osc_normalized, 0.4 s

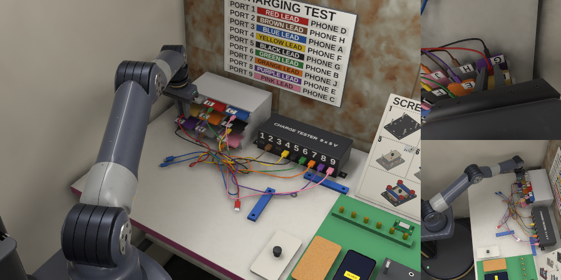R 695 266 70, 14 -1 -99, 1 100 -1, 16. Base. Camera -325 -537 980, 65 44 -62, 55 -83 -2

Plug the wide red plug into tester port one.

[-0.055, -0.086, 0.237, -0.003, -0.018, -0.153, 0.71, 0.000, 0.000, 0.000]
